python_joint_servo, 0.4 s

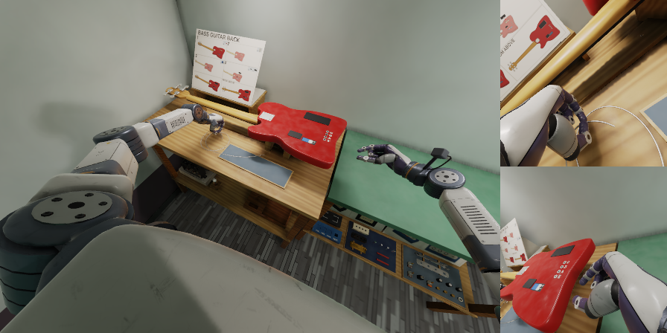R joints 45 41 -48 72 118 -37 7, 672 -162 968, -4 91 -41, 100 4 0, 10, tips 15 29 125, 16 65 125, 6 44 74, -10 40 66, -21 39 59. L joints 52 53 -62 53 86 -34 -17, 670 489 827, 7 -1 -100, -99 13 -7, 0, tips 17 -39 107, 19 -50 108, 6 -45 66, -10 -41 59, -22 -41 54. Torso joints 737. Base. Head 26 53. Camera 117 33 1440, 54 26 -80, 44 -90 0
right.servo_j([0.789, 0.721, -0.841, 1.252, 2.065, -0.647, 0.129])
right.gripper.move(0.010)
right.move_thumb(0.015, 0.029, 0.125)
right.move_index(0.016, 0.065, 0.125)
right.move_middle(0.006, 0.044, 0.074)
right.move_ring(-0.010, 0.040, 0.066)
right.move_little(-0.021, 0.039, 0.059)
left.servo_j([0.905, 0.917, -1.083, 0.926, 1.498, -0.590, -0.303])
left.gripper.move(0.000)
left.move_thumb(0.017, -0.039, 0.107)
left.move_index(0.019, -0.050, 0.108)
left.move_middle(0.006, -0.045, 0.066)
left.move_ring(-0.010, -0.041, 0.059)
left.move_little(-0.022, -0.041, 0.054)
torso.move(0.737)
base.move(0.000, 0.000, 0.000)
head.move(0.453, 0.925)

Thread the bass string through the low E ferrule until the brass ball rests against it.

right.servo_j([0.788, 0.719, -0.840, 1.249, 2.066, -0.648, 0.125])
right.move_index(0.015, 0.064, 0.126)
left.servo_j([0.871, 1.058, -1.168, 1.292, 1.252, -0.530, 0.050])
left.move_thumb(0.018, -0.043, 0.105)
left.move_index(0.020, -0.046, 0.106)
left.move_ring(-0.010, -0.041, 0.060)
left.move_little(-0.021, -0.040, 0.054)
torso.move(0.738)
head.move(0.451, 0.925)
